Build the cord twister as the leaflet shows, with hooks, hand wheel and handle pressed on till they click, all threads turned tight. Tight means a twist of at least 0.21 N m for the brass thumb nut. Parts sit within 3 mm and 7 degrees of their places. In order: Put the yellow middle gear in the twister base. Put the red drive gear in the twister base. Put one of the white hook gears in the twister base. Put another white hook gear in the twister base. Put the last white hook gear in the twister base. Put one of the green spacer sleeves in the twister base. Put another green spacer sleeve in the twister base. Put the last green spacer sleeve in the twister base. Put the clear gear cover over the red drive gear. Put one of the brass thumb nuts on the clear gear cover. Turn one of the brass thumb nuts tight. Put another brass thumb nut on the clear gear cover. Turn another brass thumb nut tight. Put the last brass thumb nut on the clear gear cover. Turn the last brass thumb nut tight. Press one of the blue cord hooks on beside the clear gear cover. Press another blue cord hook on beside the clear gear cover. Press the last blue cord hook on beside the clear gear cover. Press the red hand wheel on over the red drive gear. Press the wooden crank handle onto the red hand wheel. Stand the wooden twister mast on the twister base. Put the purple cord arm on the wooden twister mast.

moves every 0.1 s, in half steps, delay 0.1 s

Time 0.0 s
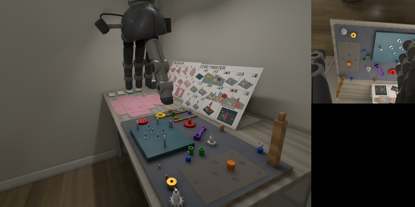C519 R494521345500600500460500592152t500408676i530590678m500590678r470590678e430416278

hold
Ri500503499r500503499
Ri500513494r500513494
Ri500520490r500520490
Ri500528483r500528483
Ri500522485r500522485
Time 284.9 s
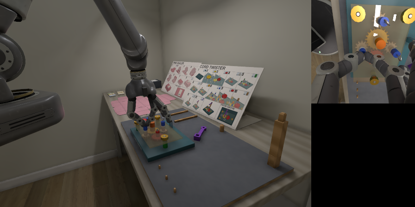C519 R483567394502600501593498536000t500491674i530600674m500511679r470594676e434412383

Rt500497500i500501500m500502500
Rt500496500m500503500
Rt500489500i500509495m500511499r500512495
Rt500485501i500515490m500515499r500520489
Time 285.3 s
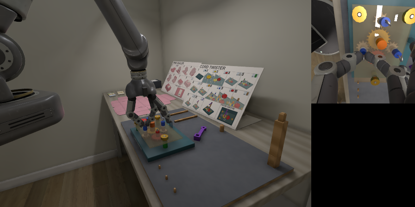C519 R483567394500600501593500537003t500487674i530602674m500513679r470594676e434412383

Rt500489501i500515490m500510499r500517490
Rt500494501i500513490m500504500r500516489
Ri500510492r500512491
R500494500i500507494r500509493
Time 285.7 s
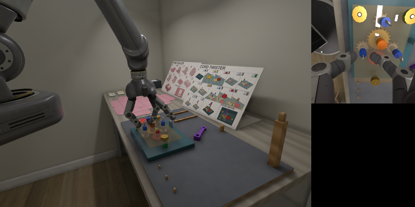C519 R483567394500600501593500537026t500475675i530619662m500525678r470616664e434412383

R500484500r500506495
R500474500
R499466498i500501499
R500466500r500501499
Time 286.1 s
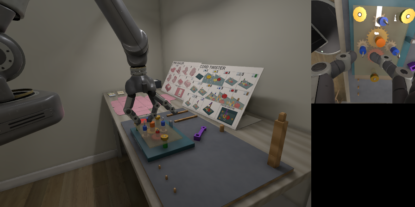C519 R483563394500600501593500537026t500475675i530624657m500524678r470624658e432411381

R500474500
R500484500
hold
hold
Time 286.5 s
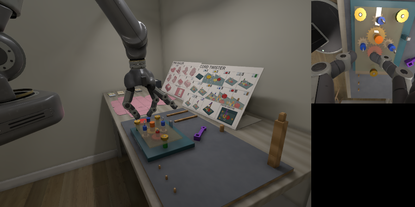C519 R483557394500600501593500537026t500475675i530624657m500524678r470624657e428408378

hold
Rt500494503m500505502
Rt500476507m500523506
Rt500456506m500547505
Rt500443499m500556498
Rm500544494
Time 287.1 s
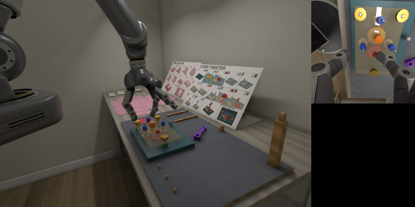C519 R483558394500600501593500537068t500455682i530624657m500547684r470624657e428408378

hold
Rt500485495
hold
Rt500496498m500499500
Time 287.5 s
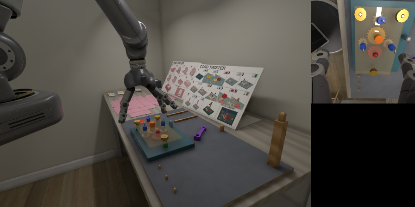C519 R483558394500600501593500537152t500413678i530624657m500590678r470624657e428408378

R500502500t500507499m500490500
R500504500t500510499m500488500
R501500502t500511499m500489499
R501492504t500509499m500490499
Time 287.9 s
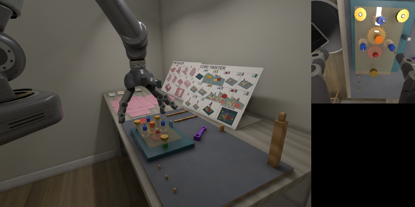C519 R483558394500600501593500537142t500416677i530624657m500581679r470624657e428408379

R498488509t500508500m500489500
R498490515500498500500t500507500m500488500
R496492522t500506500m500488500
R496496528t500507500m500488500
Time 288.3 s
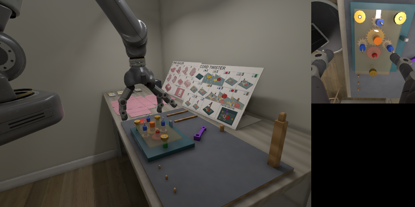C519 R483556396500600501593500537119t500426676i530624657m500568678r470624657e426408378

R495500533500498500500t500507500m500488500
R494502537t500508499m500488500
R496502543t500509499m500488497
R494504545500498500500t500509500m500488492
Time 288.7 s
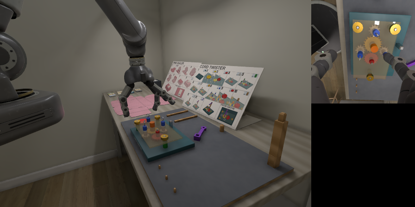C519 R482556403500600500592500538097t500433676i530624657m500553678r470624657e425408381

R491504548t500510500m500494496
R492504550500498500500t500510500m500495493
R492504550t500510500m500498496
R494504550500498500500t500511496
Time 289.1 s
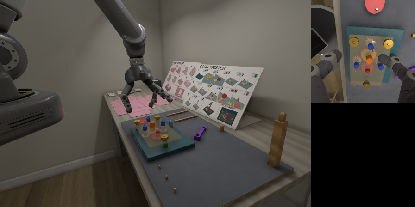C519 R480556414500600500592500539075t500444676i530624657m500542672r470624657e425410386

R493506548502496499500t500512490
R493508548t500504500i500499501m500495499r500499501
R493510548500498500500t500498502i500501500m500501500r500501500
R493514548500498500500t500502496m500499500
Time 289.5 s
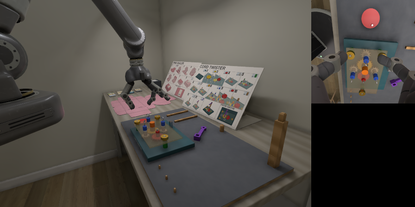C519 R478558425500600500591500541060t500456670i530624657m500539668r470624657e424413392

R494520545t500509496i500497503m500492498r500497503
R495526541502498499500t500501497i500498502m500501500r500498501
R494530537t500500497i500501499r500500499
R494534531500498500500i500502498r500502498
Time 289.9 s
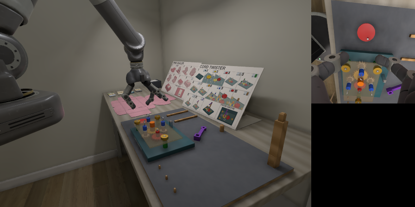C519 R477562435500600500591500542052t500459669i530623659m500535667r470623659e425417399

R497534524
R497534520
R500532513
R500530506i500503497
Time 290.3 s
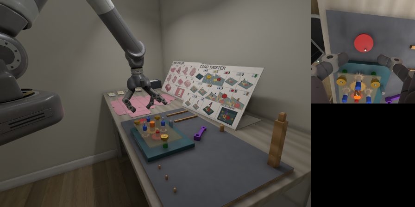C519 R476570441500600500590500543058t500458666i530623659m500539668r470625656e427423405

R499522502
R499516502
R500514500
R500514500
